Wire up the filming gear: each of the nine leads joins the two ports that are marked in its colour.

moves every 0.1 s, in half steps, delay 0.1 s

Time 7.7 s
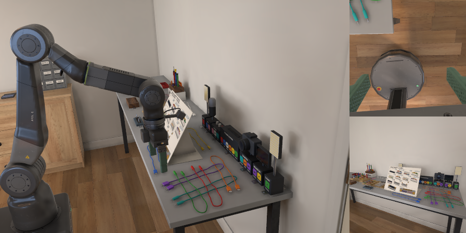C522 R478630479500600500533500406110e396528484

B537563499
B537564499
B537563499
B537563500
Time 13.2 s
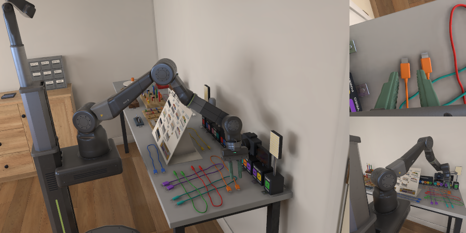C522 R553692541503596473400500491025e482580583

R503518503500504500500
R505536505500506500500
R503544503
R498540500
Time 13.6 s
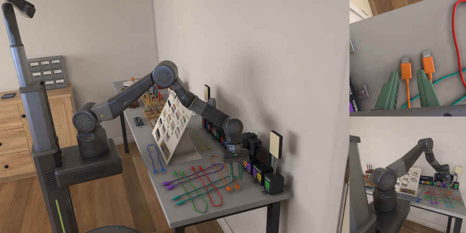C522 R554697542502596473400500494025e484584583

R498528500
R498518500
hold
hold
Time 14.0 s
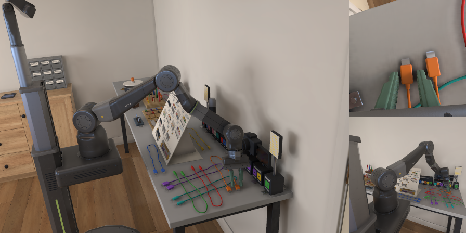C522 R554703542502596473400500494025e486588583

R498498500
hold
R498498502500500500474
hold
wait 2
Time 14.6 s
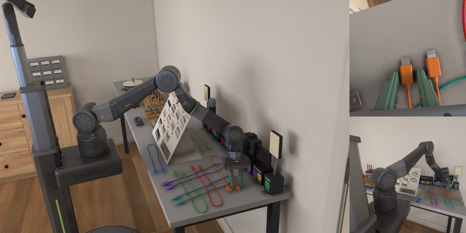C522 R554704542502596473400500494025e487588583

hold
hold
hold
hold
R496474501500498500500
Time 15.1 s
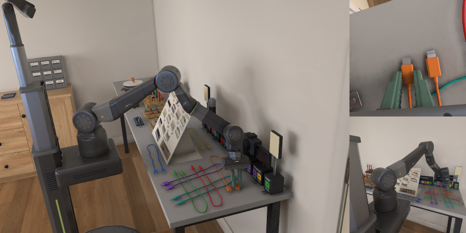C522 R554704542502596473400500494016e487588583

R497446503500492500500
R496414509500478500500
R492400522500464500500
R487404544500450500500
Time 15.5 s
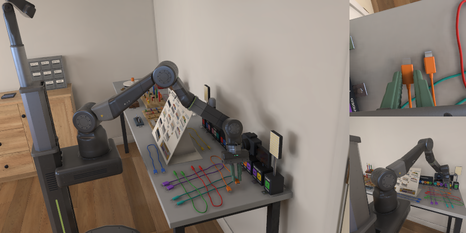C522 R554694542504596473401500486016e483581583

R483422563500440500500
R483450581500434500500
R484474596500432502500
R485494601500430502500
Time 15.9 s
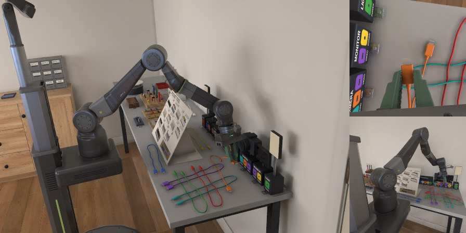C522 R551677555515596477416500446016e473564590

R487506603502432500500
R489514603502432500500
R489520603500432500500
R492526604500434500500
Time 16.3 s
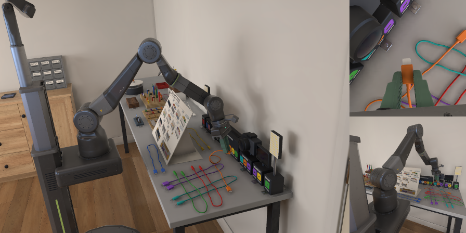C522 R549678577524596487453500412016e468559599

R490530604500436500500
R490532604500438500500
R491536600502442500500
R492538588502452500500
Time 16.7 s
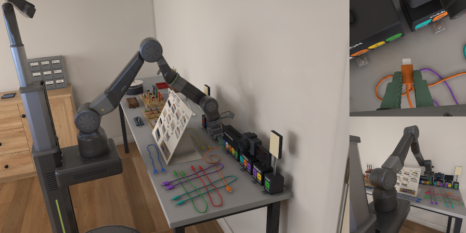C522 R547685599527596499500499400016e469560608

R495536571500464498500
R499534543500480500500
R504530518
R504518501
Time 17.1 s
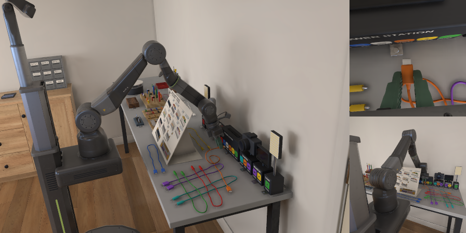C522 R546693615526596507527499404016e472565614

hold
hold
hold
R498498500
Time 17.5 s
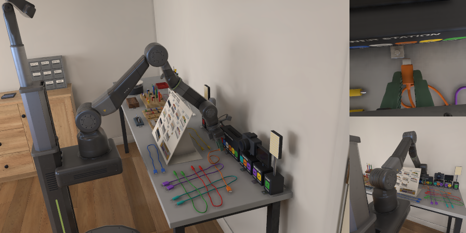C522 R547695615526596507527500404016e473567615

R502500502501500496500
R515500503501500487500
R521500504503500485500
R519500504502500489500
R517500503
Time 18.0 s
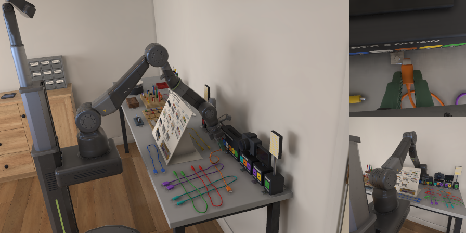C522 R550696615532594508527499404016e474568615

R513498505
R513498505
R513498505
R515498503
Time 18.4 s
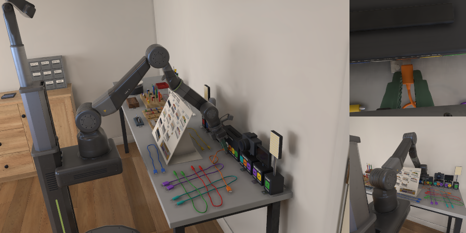C522 R553696616534594508527499404016e475569615

R513498503
hold
hold
R517498504
R524498507
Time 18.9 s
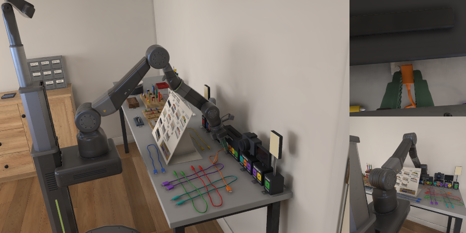C522 R554696616533594508527499404016e475570615

R530498508
R535500509
R533500509
hold
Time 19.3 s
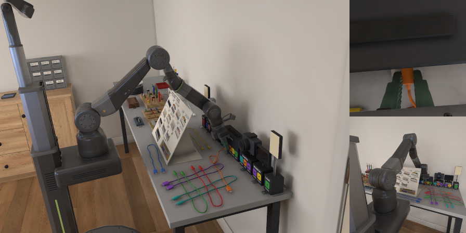C522 R555696616531595508527499404016e476571615

hold
R511498504
R498498500
R494498499
hold
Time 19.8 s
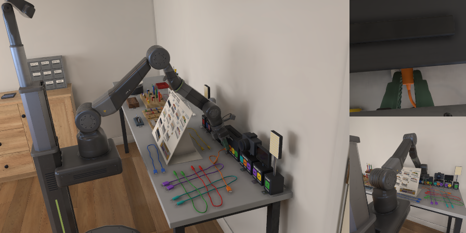C522 R555696616533594508527499404016e475570615

R496496501
hold
R496496501500500500510
hold
hold
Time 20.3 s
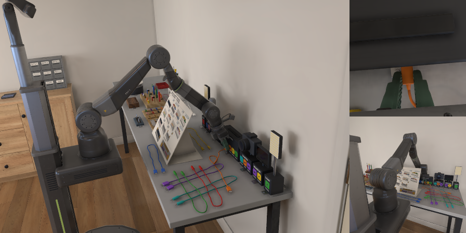C522 R555696616534594508527499404016e475570615

hold
R498494498
R495476497
R490454490500502500500
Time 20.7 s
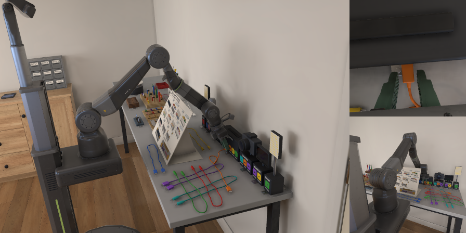C522 R554695616534594508527499404026e475569615

R483444457498508502500
R479448421499516504500
R483460399501534504500
R486474397500550502500
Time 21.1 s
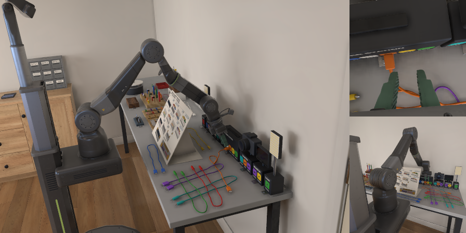C522 R551684605533594505518499402026e470562610

R491482400500558498500
R492486404499562496500
R493488408499562494500
R493492411496562493500
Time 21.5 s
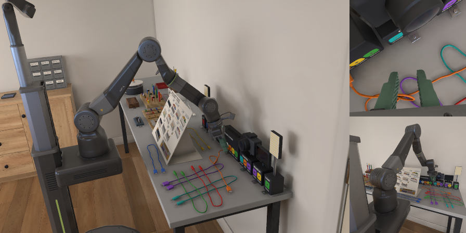C522 R549681583533594491474499403026e468558602

R494496413494562491500
R494500415494562489500
R492502416491562488500
R490506416489562488500
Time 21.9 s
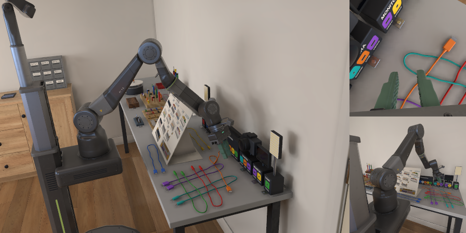C522 R548680564531591472434499425026e469560596

R488516417488564490500
R486524417486564491500
R483534430486558493500
R485538448489548494500
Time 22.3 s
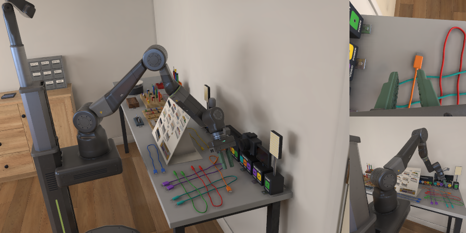C522 R546685546519586452407499462026e474566591

R488538472493532495500
R491530488495518497500
R495516497498508498500
hold
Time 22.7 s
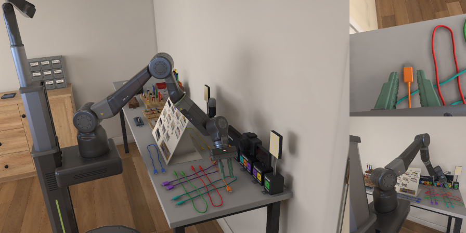C522 R544692540510583445401500483026e480574588

R498498502500500500500
hold
R498500500
R499516494500502500500
R500532490500506500500
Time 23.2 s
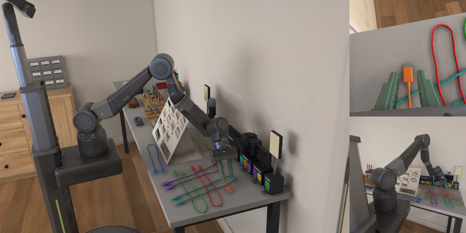C522 R544693540509583445401500483026e480575588

R498542492
R500540498
R496530501
R497518503
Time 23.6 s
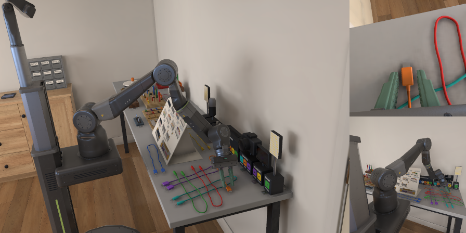C522 R544702539508583445401500486026e484582587

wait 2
R498498500
R498498500
R498498500500500500474
hold
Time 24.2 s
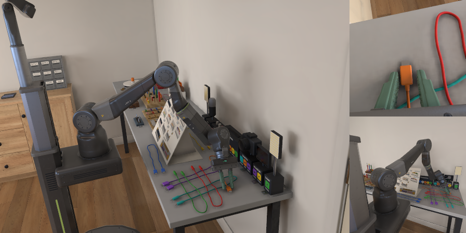C522 R544704539508583445401500486026e485584587

hold
hold
hold
hold
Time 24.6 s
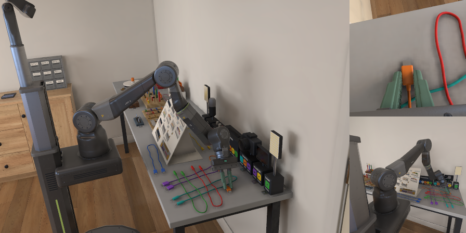C522 R544704539508583445401500486016e485584587

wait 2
R498472500500496500500
R500444502502488500500
R504416509504466501500
R506406517509446502500
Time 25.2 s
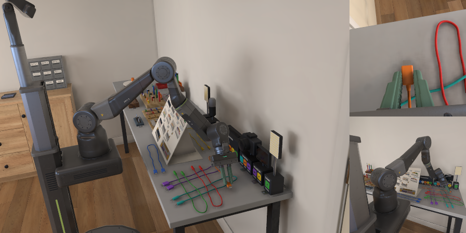C522 R545696539512584446402500479016e482579587

R508414529511434506500
R511436541511428506500
R513464552508426507500
R512484557503428505500
